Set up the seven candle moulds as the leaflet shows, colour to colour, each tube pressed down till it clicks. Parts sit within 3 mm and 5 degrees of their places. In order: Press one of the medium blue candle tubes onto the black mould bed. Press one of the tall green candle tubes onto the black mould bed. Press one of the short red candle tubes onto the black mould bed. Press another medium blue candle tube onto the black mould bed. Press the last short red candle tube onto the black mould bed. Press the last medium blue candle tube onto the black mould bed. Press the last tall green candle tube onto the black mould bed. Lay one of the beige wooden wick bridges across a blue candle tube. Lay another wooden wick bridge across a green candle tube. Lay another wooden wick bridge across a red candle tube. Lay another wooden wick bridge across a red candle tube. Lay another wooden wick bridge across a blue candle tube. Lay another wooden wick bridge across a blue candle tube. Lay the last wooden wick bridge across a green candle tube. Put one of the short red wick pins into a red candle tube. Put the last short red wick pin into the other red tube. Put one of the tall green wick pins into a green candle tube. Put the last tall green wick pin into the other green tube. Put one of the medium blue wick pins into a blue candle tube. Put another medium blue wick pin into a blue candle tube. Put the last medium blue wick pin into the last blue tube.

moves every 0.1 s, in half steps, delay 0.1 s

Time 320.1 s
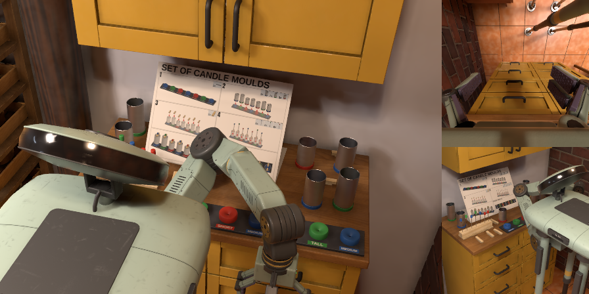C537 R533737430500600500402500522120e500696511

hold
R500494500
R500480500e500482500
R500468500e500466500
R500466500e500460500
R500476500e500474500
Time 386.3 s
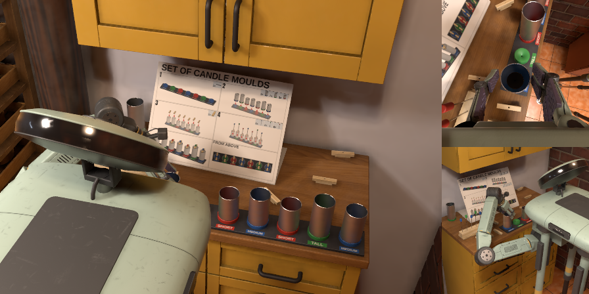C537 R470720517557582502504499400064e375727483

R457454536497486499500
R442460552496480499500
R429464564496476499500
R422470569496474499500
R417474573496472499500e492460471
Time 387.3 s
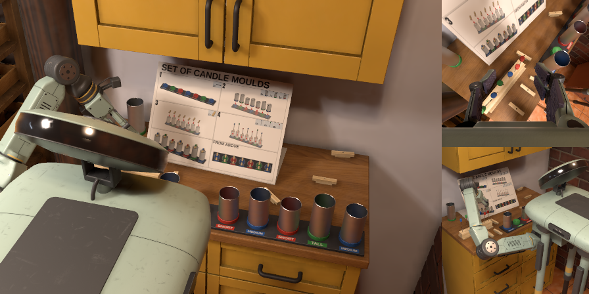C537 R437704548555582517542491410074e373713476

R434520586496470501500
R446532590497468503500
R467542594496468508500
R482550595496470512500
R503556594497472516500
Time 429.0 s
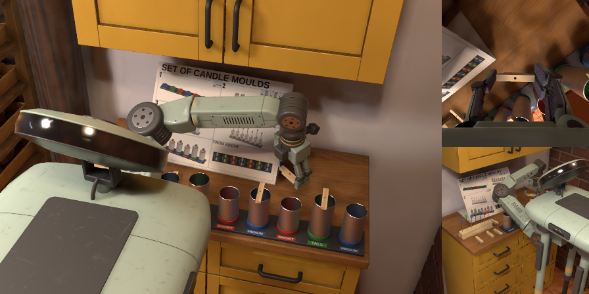C537 R551720523512596526557515419071e457685522

R435460463494540506500
R434468468494540506500
R433480472493540504500e443516500
R433496476491540505500
R433508478489540504500
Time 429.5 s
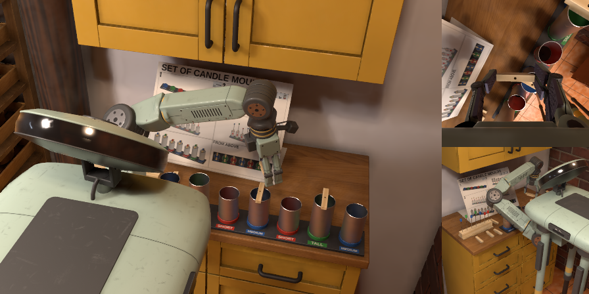C537 R533711514517597518525513404071e442687522

R434522480489540504500e446548508
R437532483489538504500e435534495
R447534486489532504500e435516484
R456532490490528501500e442516484
R468524494492522501500e461520492
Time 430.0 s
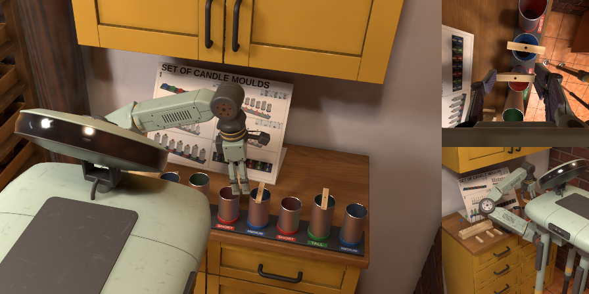C537 R517716509518598503491505401071e426695522

R477518495494516500500
R489510498
hold
hold
hold
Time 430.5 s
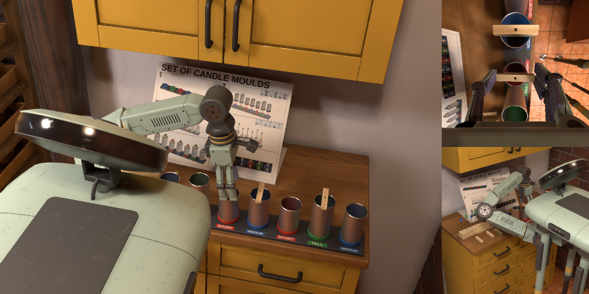C537 R512720508518598497479501402071e420700521

R500502500
R500506500500502500500e494492494
R500510500e488486489
R500512500e487482487
R500510500e490488491
R500510500
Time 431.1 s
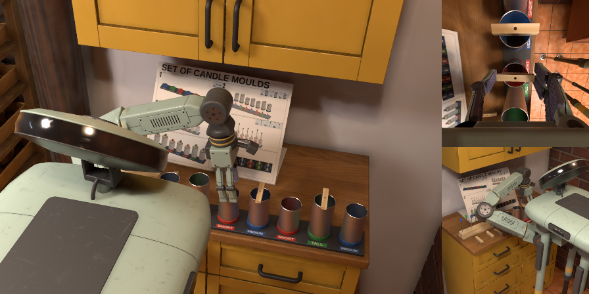C537 R512722508517598497478501402071e418697520

R500508500
R500500500
hold
hold
hold
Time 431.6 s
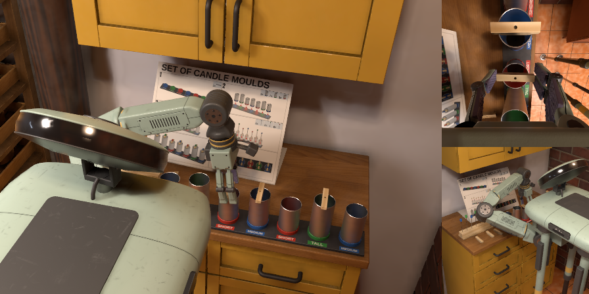C537 R512723508518598497478501402071e418697519

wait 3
R500498500
R500496500
hold
R501500502
hold
R499504503
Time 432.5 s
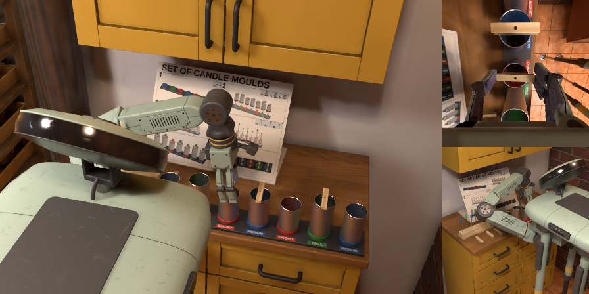C537 R512723508518598497478501402071e418697519

R499506503
R500506500
R500504500
hold
hold
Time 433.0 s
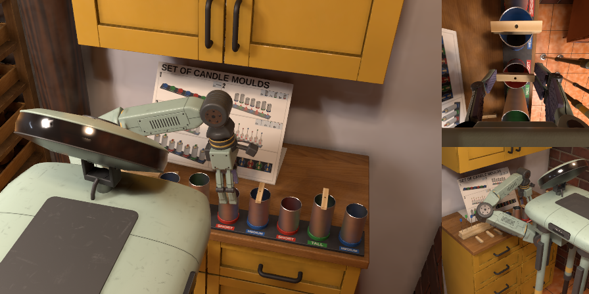C537 R512724508518598497478501402071e417697519

R500500500500500500510
R500500500500500500509
hold
hold
hold
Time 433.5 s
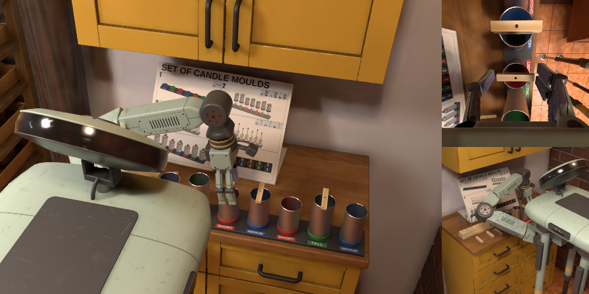C537 R512724508518598497478501402080e417697519

hold
R498482501
R492466501501500502504
R472458503
R449462507503498501500
R422470512
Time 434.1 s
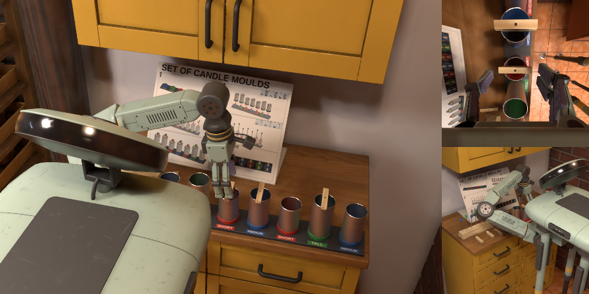C537 R506716509517599498479502402084e414695516

R406478515504498501500e417498444
R396490518504496501500e400490418
R395498519504494501500e403494408
R391508520503494501500e408504403
R395516519502494499500e417508399
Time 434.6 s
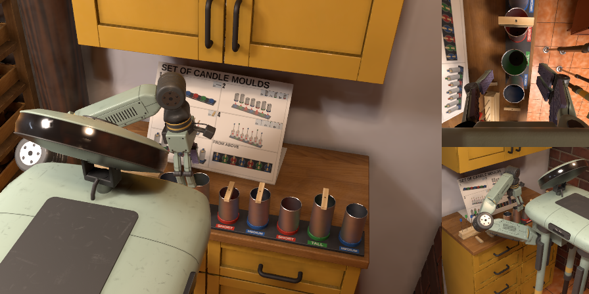C537 R483714513518598502482505402084e395695502

R402530517502494499500e426514401
R417544516500494500500e443510407
R427562516496494501500e457524430
R437574515494494502500e465528442
R450574515494494502500e474518450
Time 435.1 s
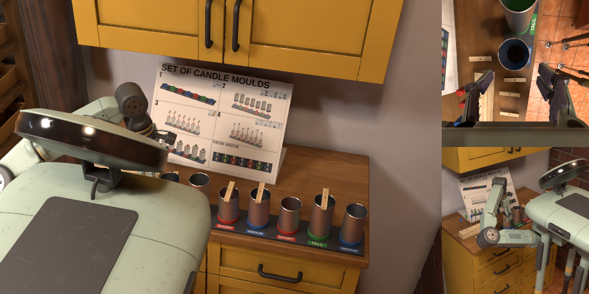C537 R460725518518598502487504401084e377700478

R464564512494496502500e483512463
R474550509496496501500e490520482
R483534506
R491518503
hold
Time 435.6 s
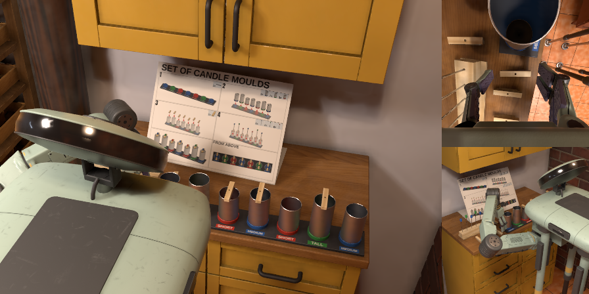C537 R452739521518598499490501400084e372706470

R500500500
hold
R500502500
R500518500498500501500
R502534499
R502536499
